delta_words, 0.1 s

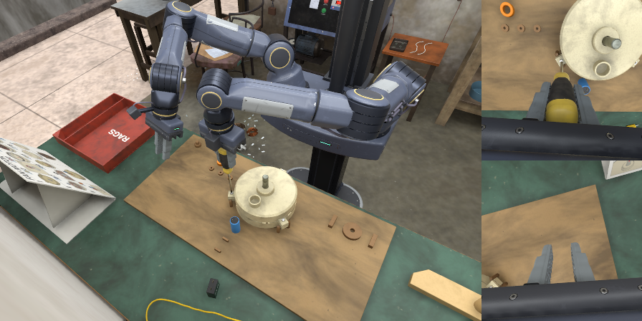R -268 627 601, -24 94 -25, -72 0 69, 24. L -78 599 537, 1 100 0, 78 0 -62, 29. Base. Camera 1673, -5 75 66, 100 7 0

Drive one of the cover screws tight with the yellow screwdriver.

R right 0 L away 1 ccw 31 close 29 B500500500
